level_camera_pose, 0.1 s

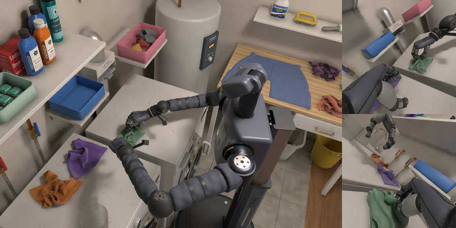R -151 1319 1171, -54 83 -15, -74 -55 -39, 3, tips 15 37 123, 21 55 126, 4 55 124, -13 50 122, -27 52 109. L -166 1232 952, 2 97 25, 53 21 -83, 56, tips 15 -11 124, 21 -82 125, 4 -82 125, -13 -82 122, -28 -85 109. Base. Camera 2224, 4 71 70, 100 -6 0
R462830543446583485426445461003t500500500i500500500m500500500r500500500l500500500 L459808488502597525553521417056t500500500i500500500m500500500r500500500l500500500 B500500500

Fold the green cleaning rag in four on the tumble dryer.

R461827543455589492418455465000t501505498i500494498 Ll500501500
